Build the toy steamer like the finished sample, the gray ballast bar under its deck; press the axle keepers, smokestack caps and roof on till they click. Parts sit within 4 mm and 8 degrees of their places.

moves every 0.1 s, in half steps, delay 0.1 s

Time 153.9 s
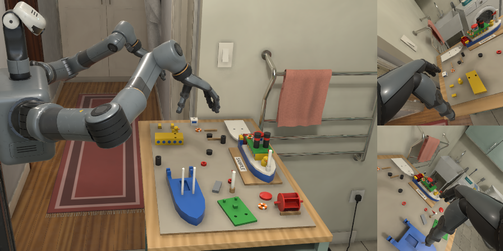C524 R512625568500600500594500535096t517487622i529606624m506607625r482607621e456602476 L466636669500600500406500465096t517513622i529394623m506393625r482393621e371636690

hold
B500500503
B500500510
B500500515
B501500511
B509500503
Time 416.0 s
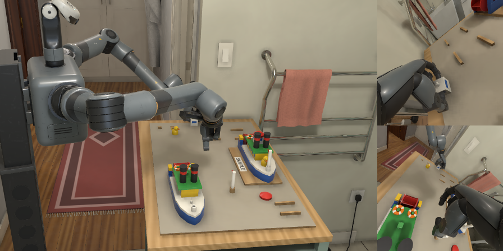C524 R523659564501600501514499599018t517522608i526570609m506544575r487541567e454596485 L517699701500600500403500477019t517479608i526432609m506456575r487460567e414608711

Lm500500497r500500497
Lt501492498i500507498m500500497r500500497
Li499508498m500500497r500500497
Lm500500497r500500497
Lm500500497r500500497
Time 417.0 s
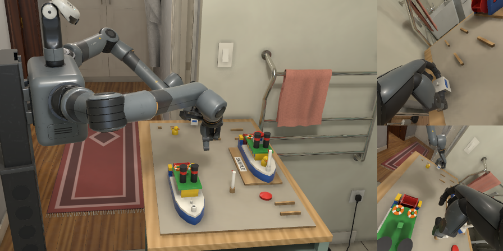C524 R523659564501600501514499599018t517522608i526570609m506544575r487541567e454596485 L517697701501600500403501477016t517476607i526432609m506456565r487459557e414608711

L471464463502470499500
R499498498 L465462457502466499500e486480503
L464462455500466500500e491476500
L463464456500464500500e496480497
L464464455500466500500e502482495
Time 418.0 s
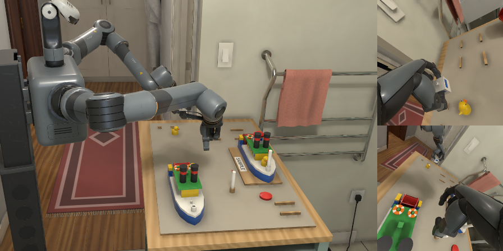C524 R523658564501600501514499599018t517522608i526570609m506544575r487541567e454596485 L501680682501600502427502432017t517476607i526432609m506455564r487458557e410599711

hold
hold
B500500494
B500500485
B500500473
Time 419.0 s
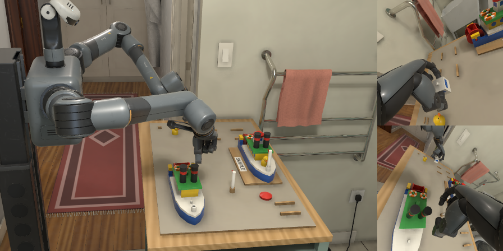C524 R516658539501600501532499595018t517522608i526570609m506544575r487541567e437596474 L516680659501600501416501446017t517476607i526432609m506455564r487458557e429599705

L499500498 B500500427
R499500498 B500500424
B500500421
B500500421
B500500422
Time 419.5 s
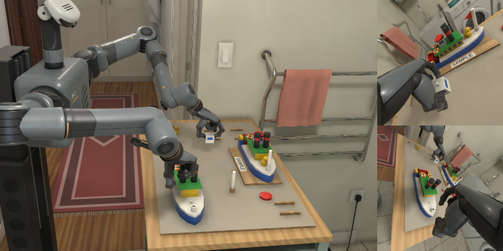C524 R499659506501600500555499584018t517522608i526570609m506544575r487541567e403596463 L530680622501600501405501470017t517476607i526432609m506455564r487458557e459599686

B500500425
B500500429
B500500435
B500500442
B500500450
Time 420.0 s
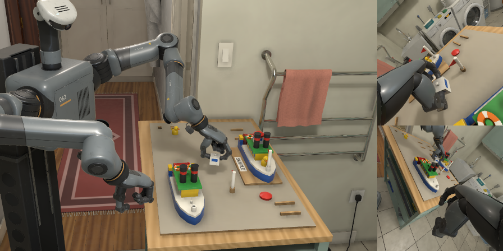C524 R469659473501600500577499563018t517522608i526570609m506544575r487541567e367596461 L533680575501600501400501500017t517476607i526432609m506455564r487458557e483599660

R502498504 B500500459
B500500469
L502500504 B500500479
B500500490
R504500503 L500500504
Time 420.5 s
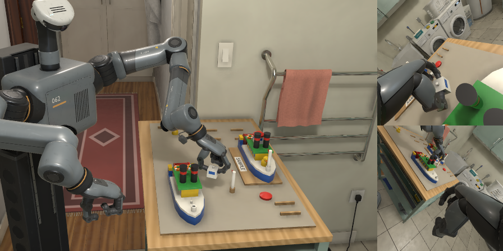C524 R454658463501600500585499553018t517522608i526570609m506544575r487541567e349596464 L530680556502600501401502512017t517476607i526432609m506455564r487458557e493599644

hold
hold
hold
R497500499
hold
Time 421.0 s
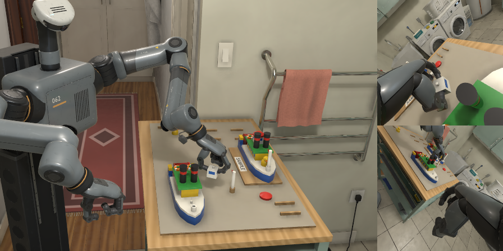C524 R454658463501600500585499553018t517522608i526570609m506544575r487541567e349596464 L530680556502600501401501512017t517476607i526432609m506455564r487458557e493599644

hold
L499496503500498500500
L492482511500492500500
L481466525500484500500
L464466545500476500500
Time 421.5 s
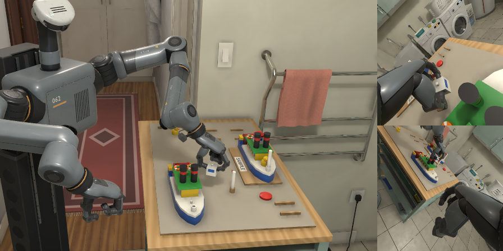C524 R454659463501600500585499553018t517522608i526570609m506544575r487541567e349596464 L529678558501600501400501508017t517476607i526432609m506455564r487458557e492598645

L448472557500470500500
L434476537500466500500e491482509
L428478502503466501500t501494499i499509496r500499500
L437486462503468501500
L451498437503470501500
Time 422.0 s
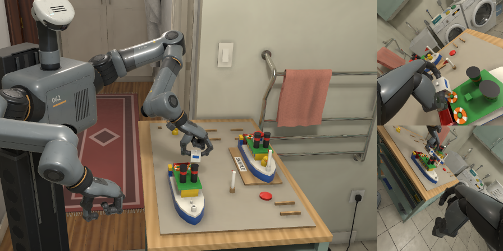C524 R454658464501600500585499553018t517522608i526570609m506544575r487541567e349596464 L513670566501600501402501479017t517476608i526432609m506455564r486457557e490594648

L468516444503474501500
L481528467500482500500e512510438
L490520489
L496506500500498500500
hold
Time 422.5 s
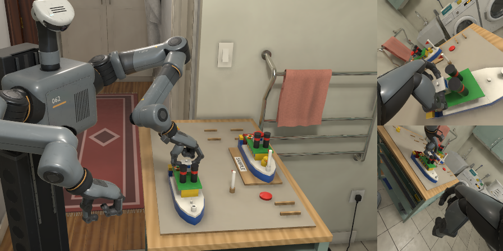C524 R454659463501600500585499553018t517522608i526570609m506544575r487541567e349596464 L506674555501600501407501463017t517477608i526432609m506455564r486457557e494595630

hold
L502500499
L502504499498500501500
L502508499496500502500
L502510499
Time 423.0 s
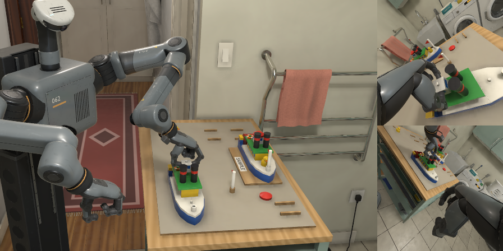C524 R454659463501600500585499553018t517522608i526570609m506544575r487541567e349596464 L506675555500600501407501462017t517477608i526432609m506455564r486457557e494596630

L504510498498500501500
L502510499
L500510500
L498512501
L498516501501500502500
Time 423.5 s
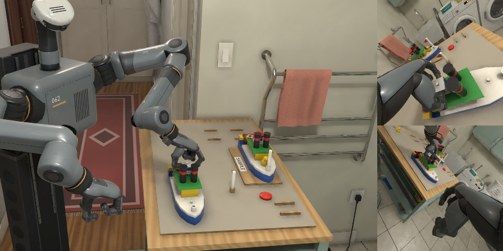C524 R454658463501600500585499553018t517522608i526570609m506544575r487541567e349596464 L507677555500600499407500462017t517476607i526432609m506455564r486457557e495597630

L498518501
L500500500500500500500
hold
hold
hold
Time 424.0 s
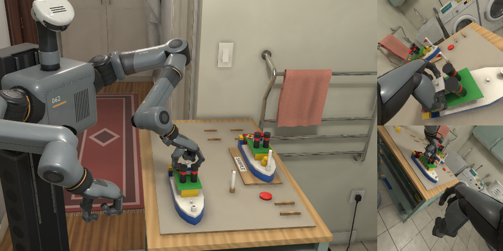C524 R454659463501600500585499553018t517522608i526570609m506544575r487541567e349596464 L507677555500600499407500462017t517477608i526432608m506455564r486457557e495597631

hold
hold
L498502501501500502500
L496502502
L496502502
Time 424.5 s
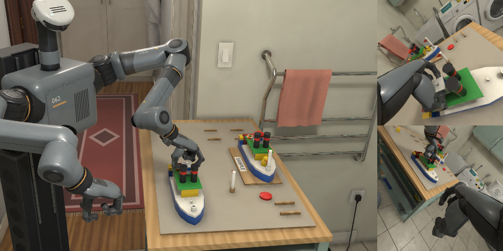C524 R454658463501600500585499553018t517522608i526570609m506544575r487541567e349596464 L507677555500600499407499462017t517477608i526432608m506455564r486457557e495597630

L498506501t502493498
L498508501
L500508500
L500508500
L500508500
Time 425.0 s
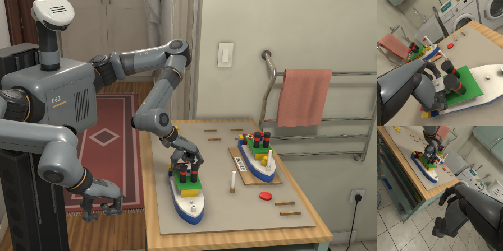C524 R454658463501600500585499553018t517522608i526570609m506544575r487541567e349596464 L506679555499600500407499462017t517477608i526432608m506455564r486457557e495598630

L500508500
hold
hold
hold
hold
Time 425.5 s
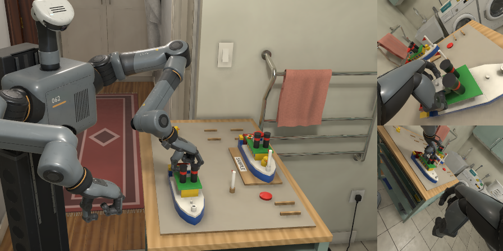C524 R454658463501600500585499553018t517522608i526570609m506544575r487541567e349596464 L506680555500600499407500462017t517477608i526432608m506455564r486457557e495599630

L504502503
L505502502
hold
hold
L501504502
hold
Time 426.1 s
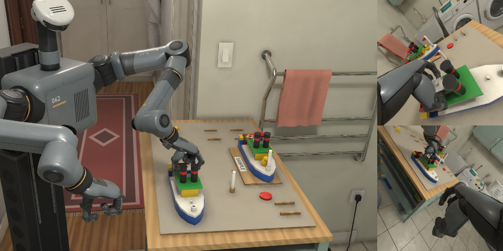C524 R454658463501600500585499553018t517522608i526570609m506544575r487541567e349596464 L507680555500600499407499462017t517477608i526432608m506455564r486457557e495599630

Lt502495498i500506498
Lt501498499i500503499
Lt500501500i500499500
Li500499500
Lt500502500i500498500
Lt500503500i500498500
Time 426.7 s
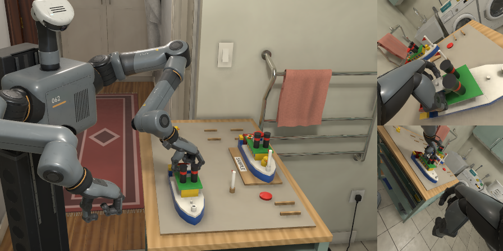C524 R454658463501600500585499553018t517522608i526570609m506544575r487541567e349596464 L507680555500600499407499462019t517478608i526431608m506455564r486457557e495599630

Lt500505500i500496500
Li500497500
L500498500t500501500m500501504r500501503
Lm500501507r500502506
Li500499501m500501507r500502507
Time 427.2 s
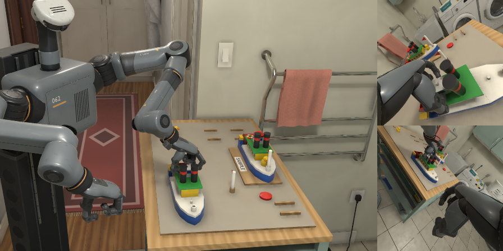C524 R454658463501600500585499553018t517522608i526570609m506544575r487541567e349596464 L507680555499600499407499462025t517482608i526427608m506456566r487458558e495599630

L500500500m500500506r500501505
L500498500m500500504r500501504
L500474500m500500503
L500446500
L511420499r500500501e487460515
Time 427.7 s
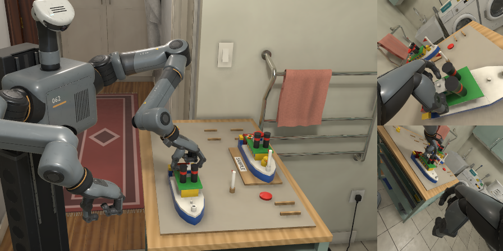C524 R454659463501600500585499553018t517522608i526570609m506544575r487541567e349596464 L507676555499600499407499462025t517482608i526426609m506456574r487460566e495598631

L527410500t500502500i500498500e485456519
L555438499502502499500t500504501i500496501
L587480499503504501500
L602516498501506502500i500497500
L603540500500506500500
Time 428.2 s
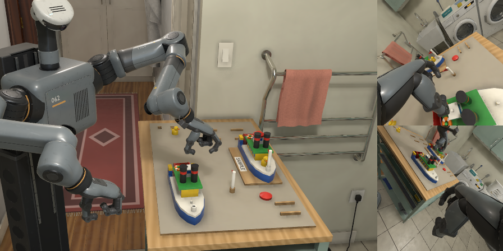C524 R454658463501600500585499553018t517522608i526570609m506544575r487541567e349596464 L522662555499600500407499464030t517486609i527422610m506456575r487460567e493592635

L600548499499506498500e509526487
L597550498499506498500
L597548498499506498500
L597550498499506498500
L600552499499506498500
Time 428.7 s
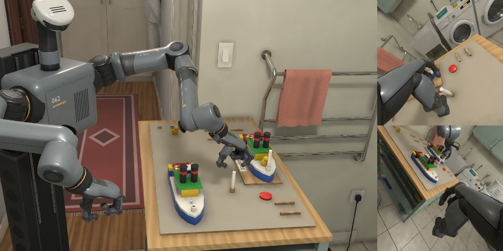C524 R454658463501600500585499553018t517522608i526570609m506544575r487541567e349596464 L549675554499600501405499469031t517486609i527421610m506456575r487460567e495600630

L600552499499506498500e507538456
L593554498499506498500
L586558498
L564560497501504497500
L537554497
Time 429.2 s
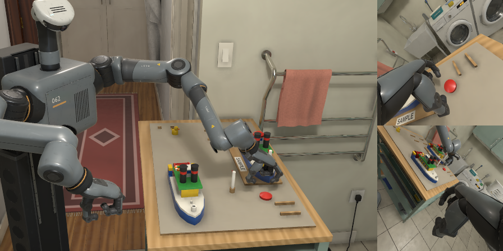C524 R454658463501600500585499553018t517522608i526570609m506544575r487541567e349596464 L575689554498600501404499473031t517486609i527421610m506456575r487460567e497613618

L515536499498502496500
hold
hold
hold
hold
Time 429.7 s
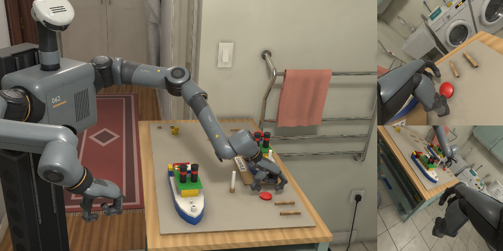C524 R454658463501600500585499553018t517522608i526570609m506544575r487541567e349596464 L578695554500600501403500475031t517486609i527421610m506456575r487460567e496619613

hold
L498516501
L499532503
L498536501500502500500
L500530500
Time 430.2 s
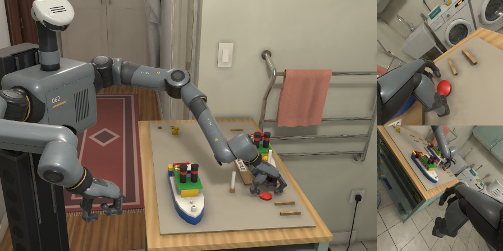C524 R454658463501600500585499553018t517522608i526570609m506544575r487541567e349596464 L578700554500600501403500475031t517486609i527421610m506456575r487460567e496621613

L500516500
L498506501
hold
Lt500498499i500503499
Lt500495499i499506499
L500502500
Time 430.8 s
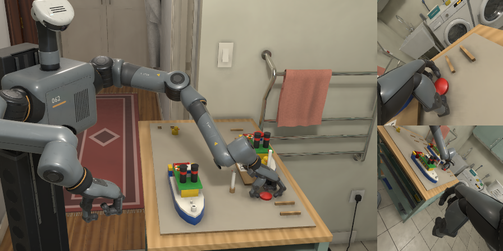C524 R454658463501600500585499553018t517522608i526570609m506544575r487541567e349596464 L578703554500600501403500476030t517485608i527421609m506456575r487460567e496624612

Lt500495500i500505500
Lt500501500i500501500
Lt500498499i500502499m500500499r500500498
Lt501497499i500503499m500500497r500500497
Lt501496499i500504499r500500497
Lm500500497r500500497
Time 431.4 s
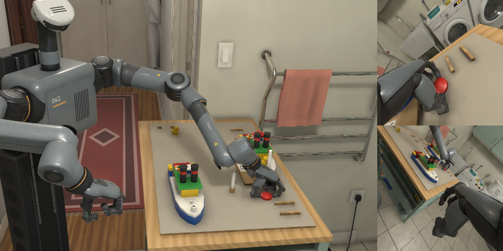C524 R454658463501600500585499553018t517522608i526570609m506544575r487541567e349596464 L578703554500600501403500476024t517482607i526426608m506456573r487460564e496624612

Lm500500497r500500497
Lm500500497r500500497
L500498500t500497500m500500497r500500497
L500486500
L499468503m500500497r500499498e505476506
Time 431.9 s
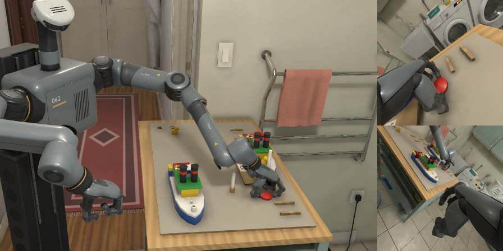C524 R454658463501600500585499553018t517522608i526570609m506544575r487541567e349596464 L578703554500600501403500476024t517481607i526426608m506456568r487460560e496624612

L496442504e504456521
L487422509500498500500t500498500i500503500r500498500e504446531
L468416516500494500500i500502500m500500501r500499501e502438548
L450422525500492500500m500500502r500500502
L432440534501490502500m500500502
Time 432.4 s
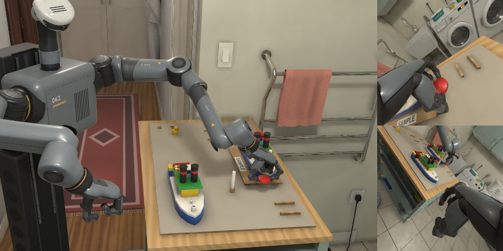C524 R454659463501600500585499553018t517522608i526570609m506544575r487541567e349596464 L573685556501600500404501473024t517482608i526426609m506456566r487458559e497612620

L419458540499488503500i500503499
L412472539500486500500t501497499i500504499
L407480533500486500500t501496499m500500499r500500499e486468552
L404482523501488502500i500504499e486470538
L403480512502488504500m500499498r500499498e488476526
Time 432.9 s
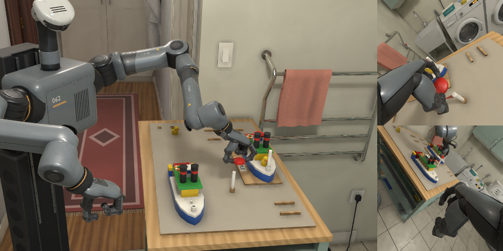C524 R454658463501600500585499553018t517522608i526570609m506544575r487541567e349596464 L550675566501600500407501462024t517481608i526427609m506456567r487459560e495600638

L403480497501488502500e493480508
L403480485501486502500
L404482474501486502500
L408484463501488502500
L412490457501488502500
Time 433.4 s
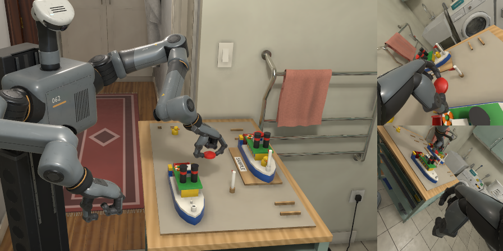C524 R454658463501600500585499553018t517522608i526570609m506544575r487541567e349596464 L523669563501600500413501452024t517481608i526427609m506455566r487458558e493595639

L417498459501488502500
L437512469501490502500e505500453
L462524481500494500500
L482520491t501497499
L495508498501500502500t501498500i500503500m500501501r500501501
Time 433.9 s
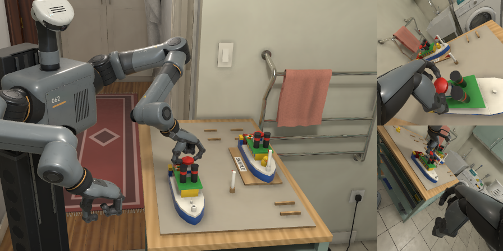C524 R454659463501600500585499553018t517522608i526570609m506544575r487541567e349596464 L506672555501600500417501444024t517481608i526427609m506455566r487458558e494595628

Lm500501502r500501502
hold
Li500503499m500500502
L502502499
L502506499
L502510499
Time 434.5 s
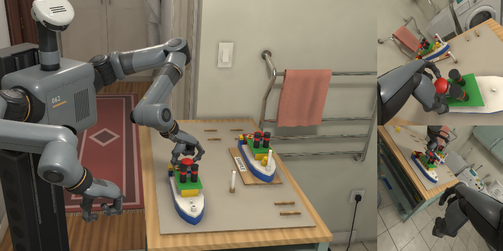C524 R454658463501600500585499553018t517522608i526570609m506544575r487541567e349596464 L506672555500600500417500444024t518482608i526427609m506456568r487459560e495596627

L502510499501500497500
L500508500
L499508498
L500510500
L500508500
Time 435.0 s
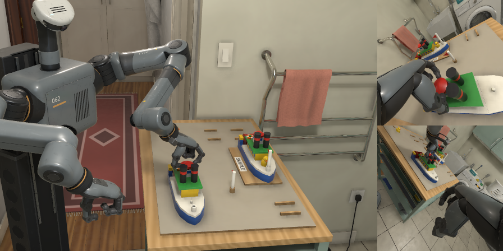C524 R454658463501600500585499553018t517522608i526570609m506544575r487541567e349596464 L507675555501600501417501444024t518482608i526427609m506456569r487459560e495597625

L500504500
hold
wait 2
Lt500498499i500502499r500500501
Lt500499500i500501500r500500501
Lt500501500i500499500r500500499
